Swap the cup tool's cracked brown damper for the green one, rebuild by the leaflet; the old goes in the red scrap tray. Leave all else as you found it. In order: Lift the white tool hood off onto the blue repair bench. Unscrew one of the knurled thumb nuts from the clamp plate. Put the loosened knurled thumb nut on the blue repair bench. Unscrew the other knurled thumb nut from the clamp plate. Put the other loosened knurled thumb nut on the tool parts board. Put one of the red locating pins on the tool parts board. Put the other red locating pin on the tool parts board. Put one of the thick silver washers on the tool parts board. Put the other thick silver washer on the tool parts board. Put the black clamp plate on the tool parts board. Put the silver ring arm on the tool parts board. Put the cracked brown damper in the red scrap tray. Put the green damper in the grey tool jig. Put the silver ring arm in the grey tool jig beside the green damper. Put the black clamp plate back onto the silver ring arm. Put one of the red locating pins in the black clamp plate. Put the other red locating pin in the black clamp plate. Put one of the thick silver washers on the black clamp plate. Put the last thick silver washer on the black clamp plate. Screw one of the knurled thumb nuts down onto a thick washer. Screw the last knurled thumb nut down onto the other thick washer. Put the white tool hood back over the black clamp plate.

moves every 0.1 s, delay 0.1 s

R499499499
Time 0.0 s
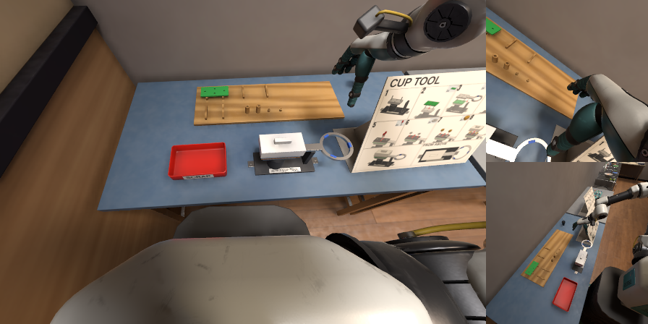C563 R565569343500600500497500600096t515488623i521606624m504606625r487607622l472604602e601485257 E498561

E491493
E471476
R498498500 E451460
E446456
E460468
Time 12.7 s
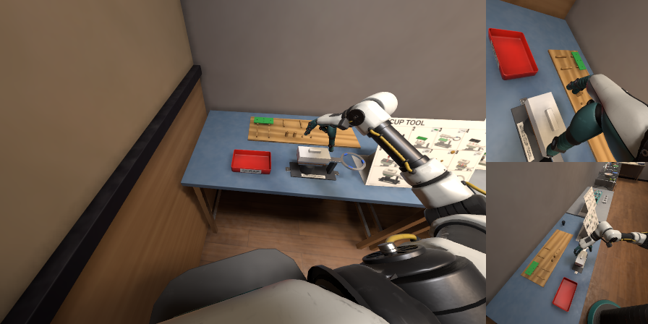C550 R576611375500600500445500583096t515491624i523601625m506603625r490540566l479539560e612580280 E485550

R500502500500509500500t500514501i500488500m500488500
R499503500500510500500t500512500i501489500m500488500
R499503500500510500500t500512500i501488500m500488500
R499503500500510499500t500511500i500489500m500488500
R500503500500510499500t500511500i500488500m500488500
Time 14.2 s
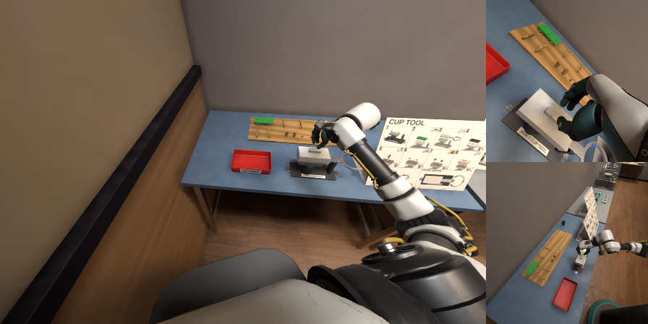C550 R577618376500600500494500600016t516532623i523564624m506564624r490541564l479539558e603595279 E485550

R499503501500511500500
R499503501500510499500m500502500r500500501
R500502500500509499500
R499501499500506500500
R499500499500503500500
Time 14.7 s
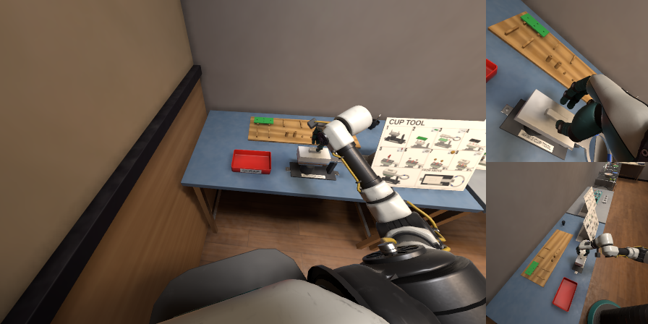C550 R577619376500600500510500600028t515526624i524568625m506568625r490540566l479539560e597602280 E485550

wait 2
R499498500
hold
R498499498
R497500496
R497502496
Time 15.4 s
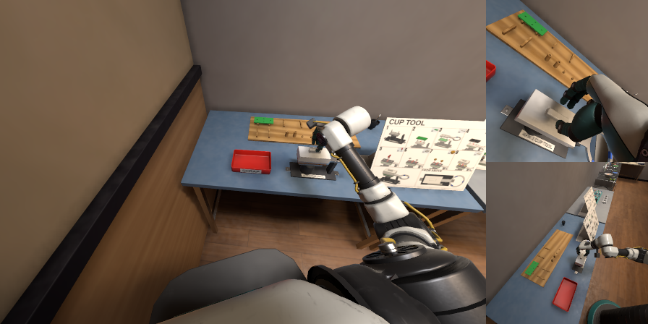C550 R577620376500600500511500599028t515526624i524568625m506569625r490540566l479539560e597602280 E485550

R498503498
R499504499
R499504499
R499504499
R499504500
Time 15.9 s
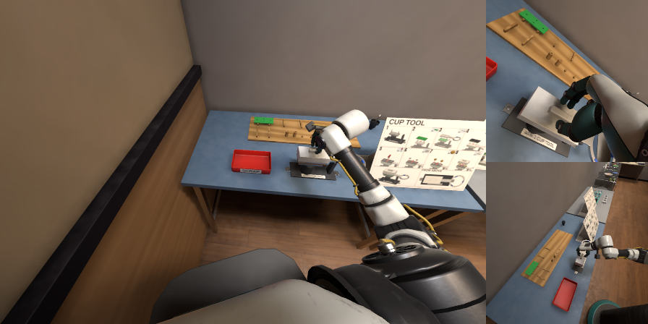C550 R577622375500600500511500599028t515526624i524568625m506569625r490540566l479539560e597603279 E485550

R499504500
R498504500
R498503499
R499503499
R499503499
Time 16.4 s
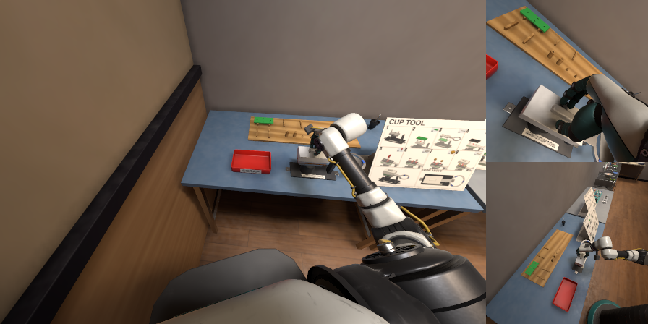C550 R577625375500600500511500599028t515526624i524568625m506569625r490540566l479539560e596604278 E485550

R499504500
R499498499
hold
Rt501499500
R499499500
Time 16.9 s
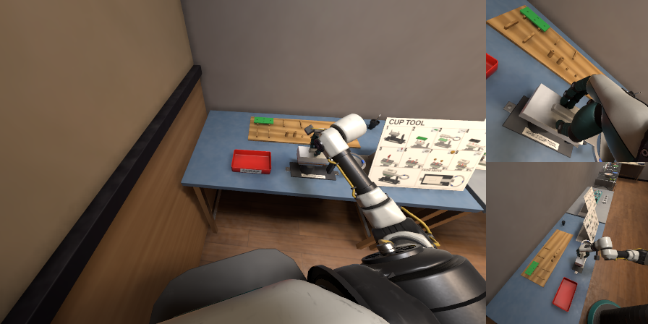C550 R577625375500600500511500599028t515525624i524568625m506569625r490540566l479539560e596604278 E485550

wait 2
Rt500504500i500496500m500495500
hold
R499498500t500504500i500496500m500495500
Rt500504500i500496500m500495500
Rt500504500i500496500m500495500
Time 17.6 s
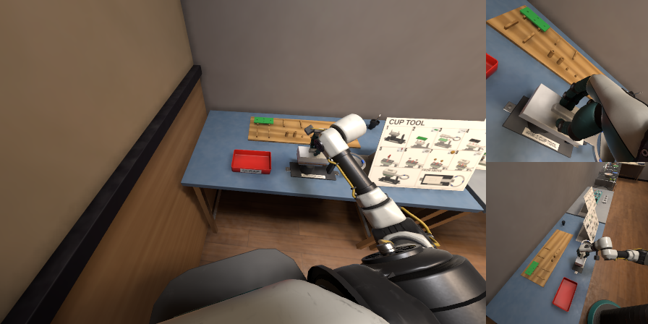C550 R577625375500600500511500599019t515529624i524564625m506563625r490540566l479539560e596604278 E485550

Rt500504500i500496500m500495500
Rt500504500i500496500m501500500
Rt500504500i499495500m500501499
Rt500506498i499497499m500495498
Rt502521492i498490496m499488495r500500498l500500498
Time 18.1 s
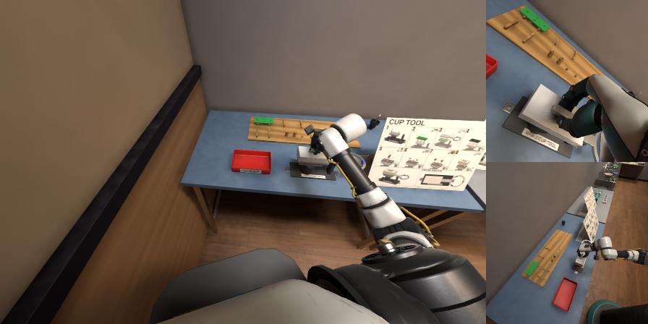C550 R577625375500600500511500599012t515534625i524560626m506561625r490540566l479539560e596604278 E485550

Rt504534483i496482492m499482491r500500497l501500497
Rt505537480i496480491m498480490r500500497
Rt505537480r500500497l501501497
Ri497480491r500500497
Rm495480490r500500497l500500498
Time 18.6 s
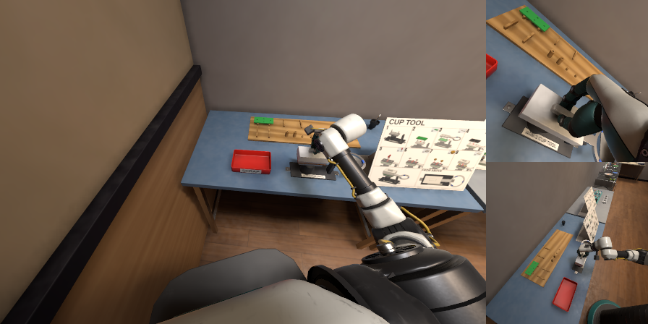C550 R577625375500600500511500599008t516536624i523558625m510558625r490540562l479540556e596604278 E485550

R498495499r500500497l500500498
R499491499
R500488499i503479491m500481490r500501497l500501498
R500486499
R497480501
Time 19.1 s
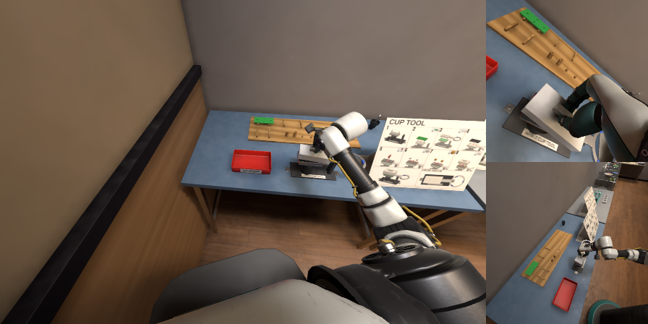C550 R577622375500600500510500599007t516535624i516558625m506556625r491541558l479540553e597603279 E485550

R492475504t503537479i503479490r499501499l500501499
R480481512
R468490519
R457498526t502538480r500501499
R453501529
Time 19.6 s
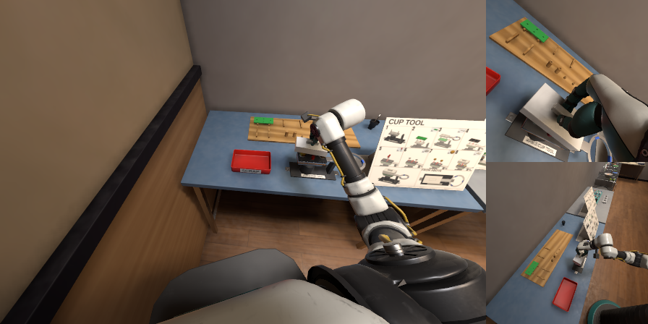C550 R568615381500600500511500599007t516535624i518558625m507557625r490542556l478541551e576610292 E485550

R451505530
R451511529
R454518527
R456524526t502538480
R457527526
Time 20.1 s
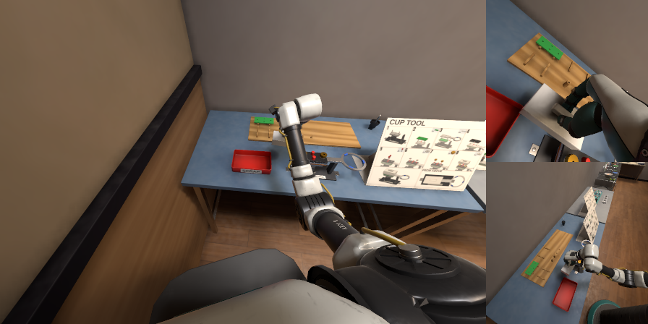C550 R545621396500600499510501599007t516535624i518557625m507557625r490543556l478542551e545610302 E485550

R457528526
R457528526
R458529526
R462532524t502538480m497481489
R468537520
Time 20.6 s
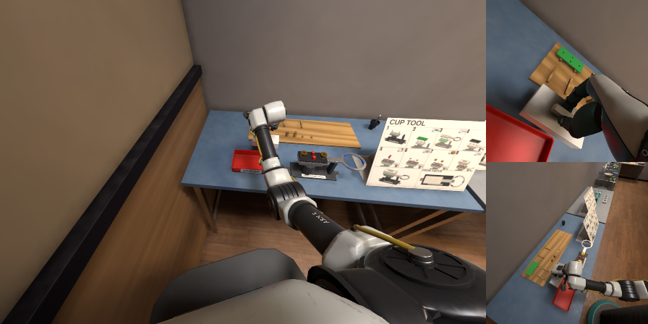C550 R524636409500600499510501599007t515535624i518557625m507557625r490543556l478542551e528603308 E485550

R478537513
R489531506
R497520501
R500509499
hold
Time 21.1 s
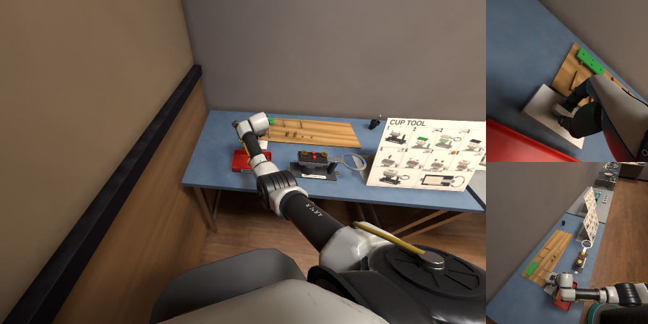C550 R516651414500600499510501599007t514535624i518557625m507557625r490543556l478542551e524598311 E485550

Rt501538480
hold
Rt500528488i502484493m499487493
Rt500508498i501496499m499496499
Rt500499500i499501500m500501500
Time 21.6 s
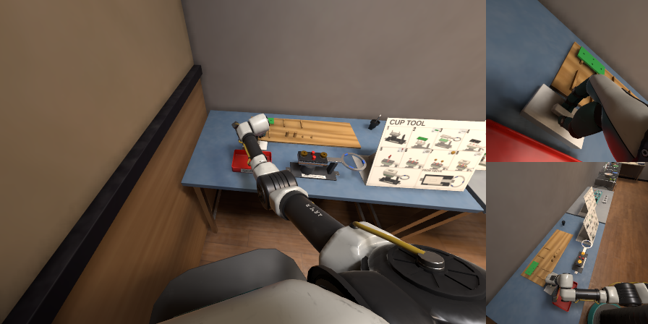C550 R516651415500600500511500599009t514534624i519558625m507557625r490543556l478542551e524598311 E485550

Rt500497500i498503500m500503500
R500497498t500495500i499505500m500506500r500500501
R500488498t500491500i501510500m500510500r500498503l500499504
R502478497501501500500t501493500i502507500m500508500r500498506l500499503
R509477491501506500500t501497500i503504500r500499504l501498505
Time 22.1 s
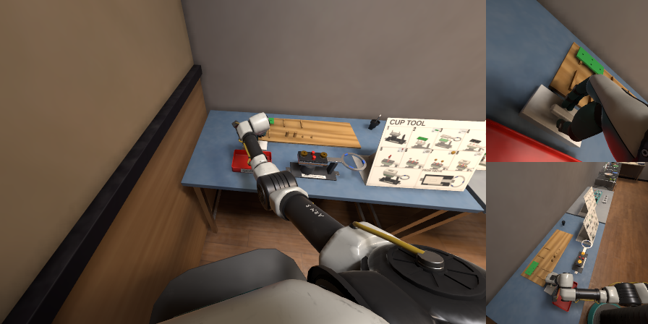C550 R517647414500600500511500599027t514525624i519567625m506567625r490541559l478541554e524599310 E485550

R518484484500512500500l501499504
R523493481500516500500t500501500i503501500r500500502l501499504
R524499481500516500500l500500502
R520502483500513500500r500500502l500500502
R514501488500510499500r500500502
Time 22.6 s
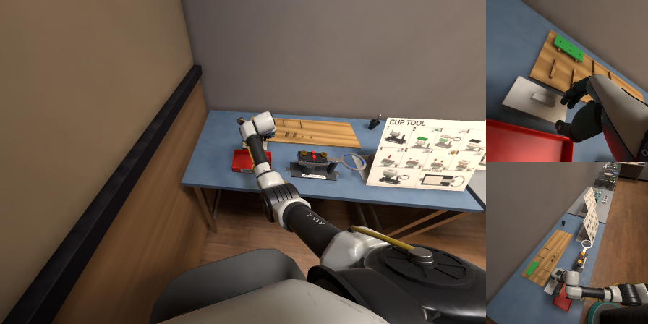C550 R527644406500600501534499594028t515525624i523568625m506568625r490541563l479539559e528607304 E485550

R506500493r500500502
Rr500500502
R499498499499500500500
R499498499
hold
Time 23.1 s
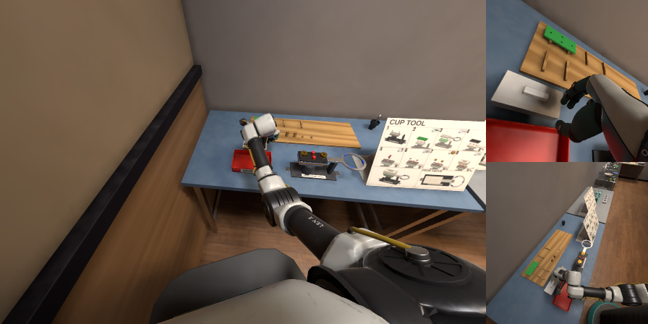C550 R529645405500600500538500593028t515525624i523568625m506568625r490540566l479539560e528608303 E485550

Rt500498500i500502501m500499500
Rt500490502i499512503m499490494
Rt500477502i496525502m499481477
Rt500469499i495531498m500477459
Rt500474497i494523496m500488465
Rm500496478
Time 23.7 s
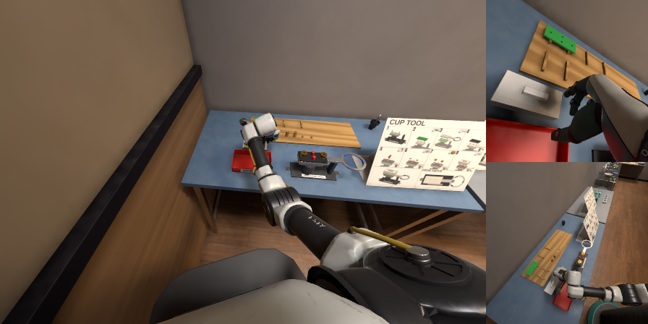C550 R529645405500600500538500593059t515498625i519599626m505544591r490540566l479539560e528608303 E485550

Ri497504498m501500490
Rm501500494
Ri499499500
R503496496500502500500t501511501i500489501m500500499
R509492491500506500500t500511501i500489500
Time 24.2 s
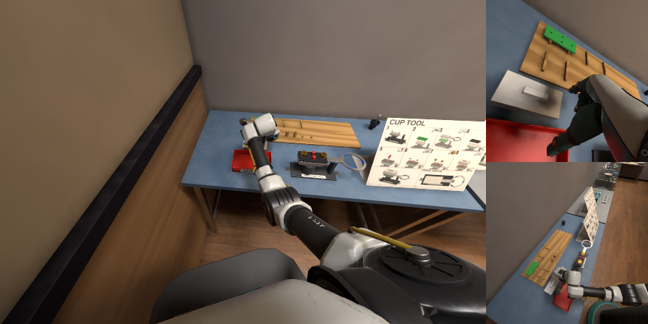C550 R529644405500600500539500592065t515491624i515599626m506544574r490540566l479539560e528608303 E485550

R515488487501510500500t500514501i500490500
R518486484501512500500t500512500i500491499
R520485483500513500500t500512500i500488500
R520485483499513500500t500511500i500489500
R520484484499513500500t500510500i500489500
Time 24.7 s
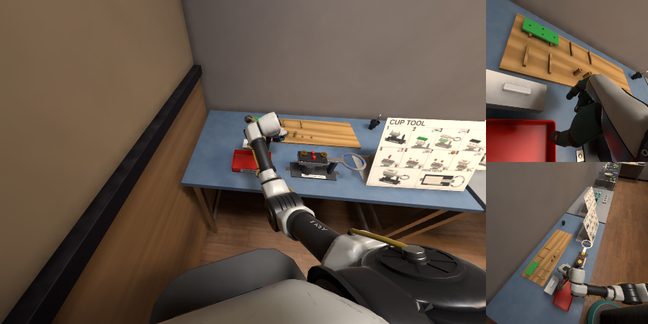C550 R537639399500600500554500584037t515510625i515581625m506544574r490540566l479539560e532612300 E485550

R519484484500513499500t500510500i500495500
R520484484500514499500t500498500
R520485483500514500500t500509498i501487497m500500498r500500499l500500499
R520484483500513500500t500503500i500498500m500499500r500499500l501500500
R519485483499513500500t501516497i501487497m500500499r500500499l500500499
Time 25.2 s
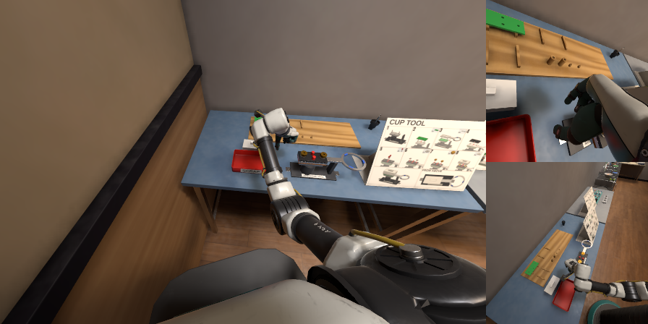C550 R548632391500600501573500569019t515521624i516567624m506544573r490540565l479539559e536613298 E485550

R520485484499513500500t500499500i499505501m500500501r500500501l500500501
R520485484500513500500l500500501
R519485483500513499500l501500500
R520485483500514499500t500497501
R520487483499514500500
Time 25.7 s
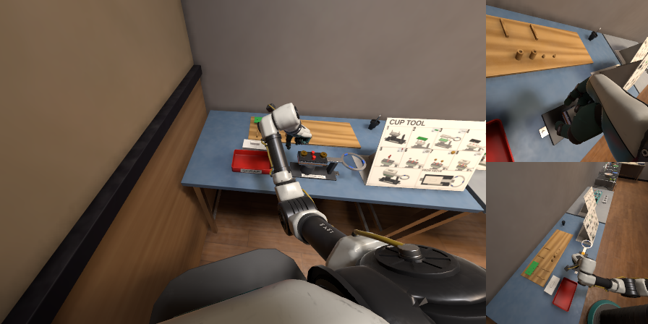C550 R558625383500600500586500550021t515522624i515572625m506543574r490540566l479539560e541614299 E485550

R520489483499513500500
R517496486500511500500
R512504490500508500500
R506506493500505500500
R502503496
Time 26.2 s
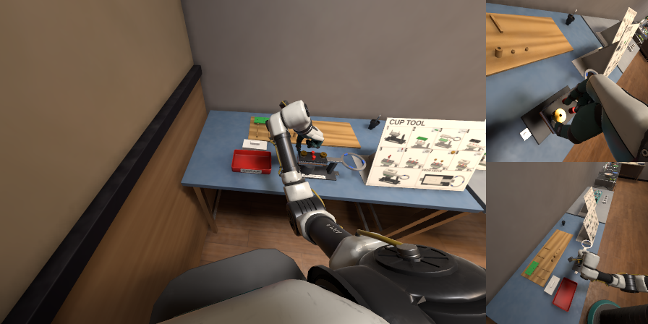C550 R566624377499600500594500533022t515521625i515572625m506543574r490540566l479539560e547614298 E485550

hold
hold
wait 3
R500497498
hold
hold
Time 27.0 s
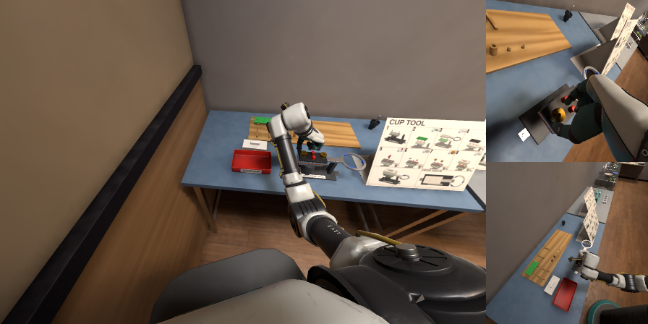C550 R567625376500600500595500532022t515521625i515572625m506543574r490540566l479539560e547615297 E485550

R499500499
R499505498
R499510498
R499513498
R500512498
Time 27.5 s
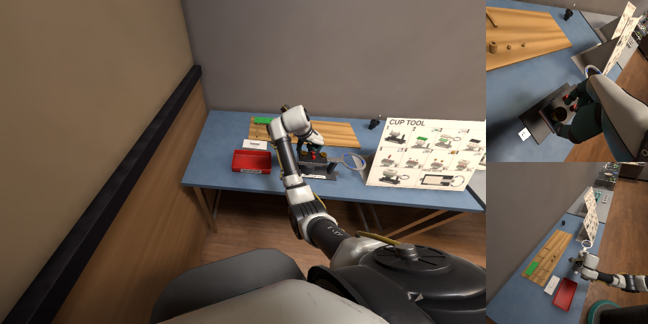C550 R567629376500600500595500532022t515521625i515572625m506543574r490540566l479539560e547616296 E485550

R500507498
hold
R499498499
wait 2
Rt500506500i500489500
hold
Rt500506500i500495500
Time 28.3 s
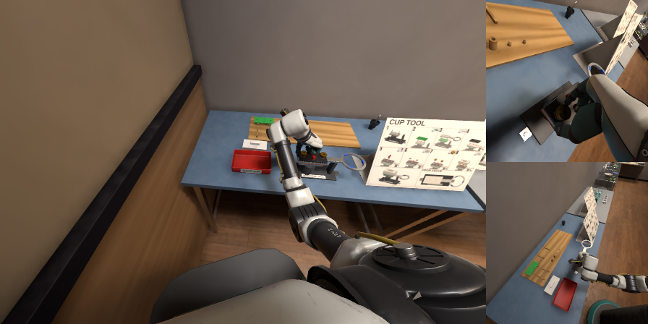C550 R567631376500600500595500532016t515524625i515567626m506543574r490540566l479539560e547616295 E485550

Rt500505500i500500499
Rt500504499i501494499
Rt501513496i503483495m500500498r500500498l500500498
Rt502521493i504475491m500500497r500500497
Rt502524491i505472489m500500497r500500497l500500497
R499498499500496500500m500500497r500500497
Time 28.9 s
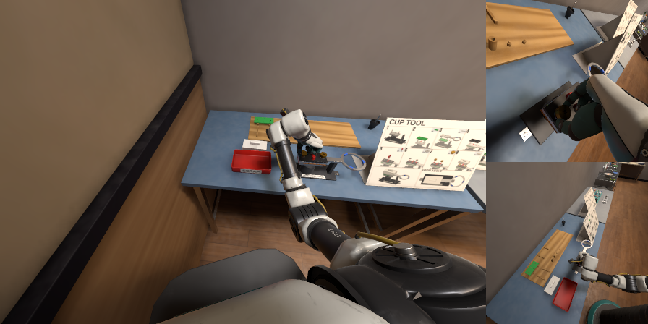C550 R567631376500600500595500532010t516529624i515564625m506543572r490540564l479539558e547616295 E485550

R498498499500488500500m500500497r500500497l501500498
R499498499500478500500t501521493i504476491m500500497r500500497l501501498
R499498499500469500500t501514496i503483495m500500497r500500497l500501498
R499498499500459500500t500511497i502485496m500500497r500500497l500500498
R499498500500450500500t500510497i502486496m500500497l500500498
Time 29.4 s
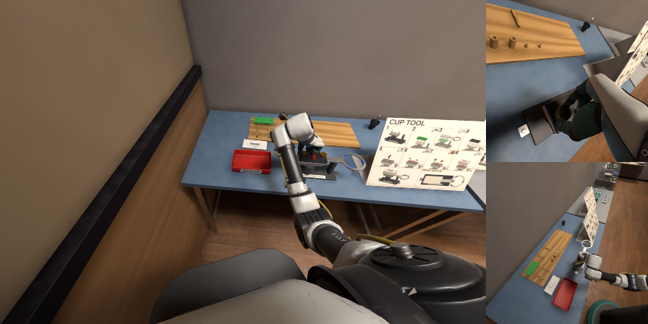C550 R567631376500600500579500562011t516529624i515564626m506544567r490540560l479540554e556620288 E485550

R499498500500445500500m500500497r500501498l500501498
R499498499500443501500t501513496i503484495
R499498499500443501500t501517495i503482494m500501498l500501499
R498498499500443501500t501519494i503480493r499501499l500501499
R498498499500444501500t502521494i504478492m500501499
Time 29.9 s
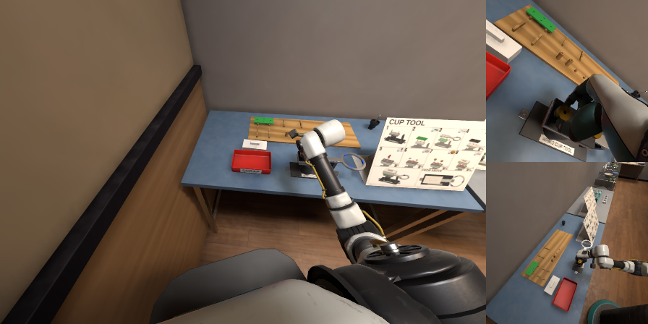C550 R567631377501600500494500600011t515528624i515564625m507544563r491541557l479541552e588610280 E485550

R499498499499447501500t502524492i504475490r499501499
R499498500499450501500t503524492i505474490r500502499
R499498500499451501500
R499498500500452502500
R498498498500467502500t507524492i496475489
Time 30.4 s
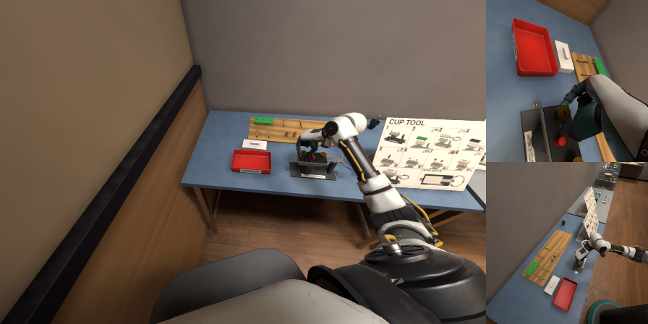C550 R567631377501600500418501558009t511529623i525561626m507545563r490543556l478542551e593599289 E485550

R498497498500485501500t511524492i494476489
Rt513522493i493479490
Rt514520494i496481492
R500498499t510518495i501485495
Rt502510498i501492498
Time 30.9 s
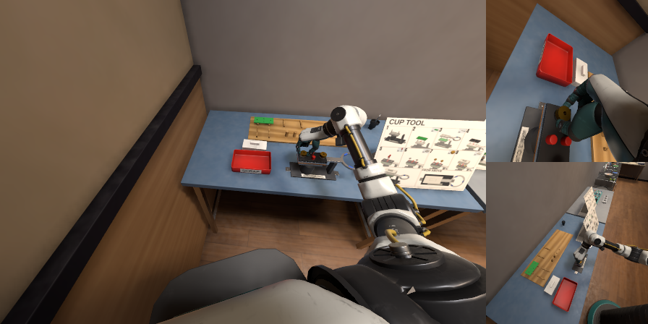C550 R566631377500600500408500539012t518527624i517562626m507545563r490543556l478542551e591599292 E485550

R499498497500501500500t496501500i499499500
R499498497500502499500t496498500i500501500
Rt497496499i500503499
R499499499500509500500t499493499i501508499m500500502r500499502l500499501
R500499499500525500500t500495500i500508499m500499506r500498504l501498503
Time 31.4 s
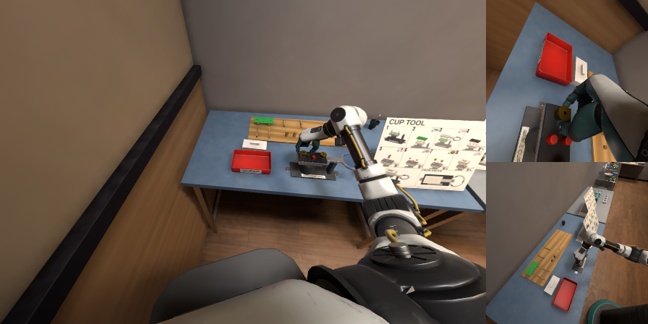C550 R566631377500600500409500541017t514524624i516566625m507545563r490543556l478542551e592599291 E485550

R500498499500538500500t500498500i499505500r500497505l501497504
R499497498500544500500m500500506r500499506l500499505
R498497498501545500500t501501500m500500506
R498498499501545500500r500501503l500500502
R498498500501545500500r500500502l500500502
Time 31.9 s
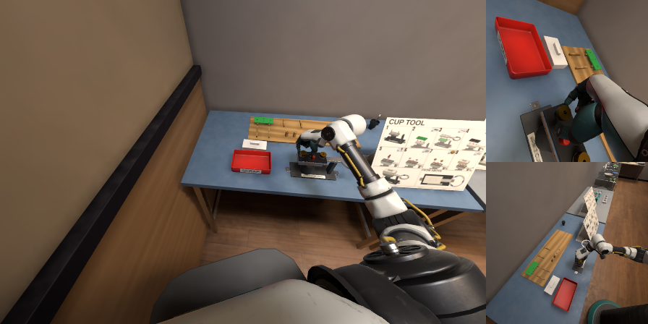C550 R567630376500600500455500589023t515521624i515573625m507544572r490541563l478540557e594605280 E485550

R499498500500545499500r500500502
R495499496500537499500m500500501
R489500488500521499500r500499501l501500501
R486501481
R489500479
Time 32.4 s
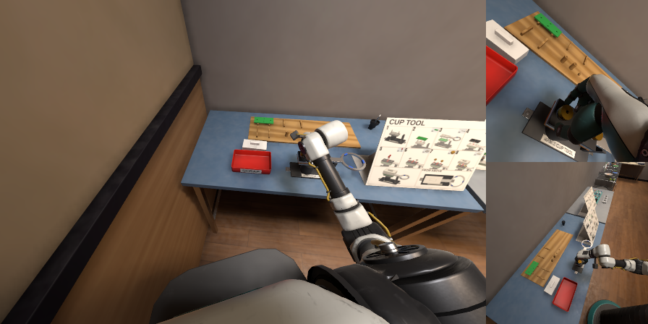C550 R565630374500600501510499599023t515521624i515575625m507544574r490540566l479539559e579617277 E485550

R497499479499500500500i501495500
R506499480i501491499
R516500484i500489499
R523500495i498489499
R523500507
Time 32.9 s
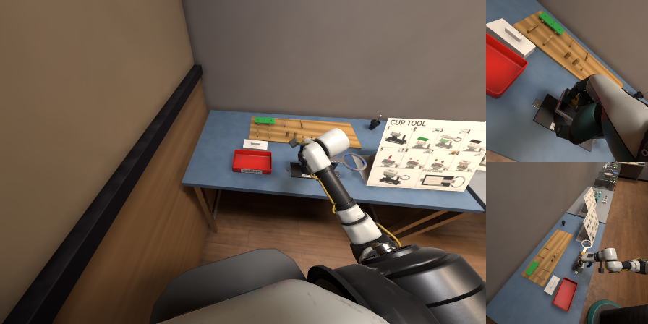C550 R566630366500600501510499600020t515521624i517567625m507544574r490540566l479539559e592612271 E485550

R513500518i497503500
R499499521i498506501
R486499517i498506501
R480498509i499507501
R476498501i500504500
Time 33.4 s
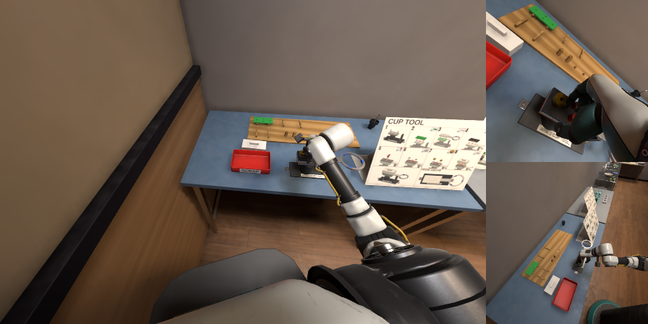C550 R568631373500600500511500599023t515521624i514573626m507544574r490540566l479539559e582614277 E485550

R480499492
R487499485i501494499
R497499481i501492499
R508499479i501491499
R517499485i500491499
